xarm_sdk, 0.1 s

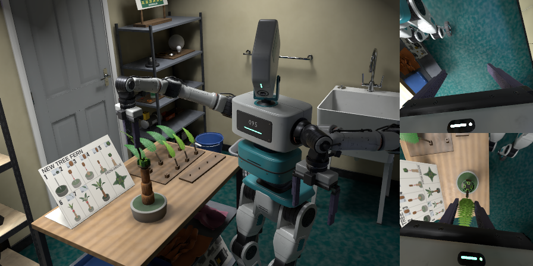R 567 -289 379, -2 -1 -100, -9 100 -1, 48. L 308 429 288, 0 0 -100, 0 100 0, 128. Base. Camera 1244 1037 1069, -56 -72 -41, -78 63 -4
right.set_servo_cartesian([567.0, -288.6, 379.0, -179.5, -1.0, -174.7])
right.set_gripper_position(316)
left.set_servo_cartesian([308.4, 429.2, 287.6, -180.0, 0.0, -179.9])
left.set_gripper_position(850)
base.move(0.0, 0.0, 0.0)

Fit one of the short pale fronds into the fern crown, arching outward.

right.set_servo_cartesian([566.5, -289.0, 372.0, -179.5, -1.0, -174.7])
right.set_gripper_position(248)
base.move(-0.1, 0.0, 0.0)
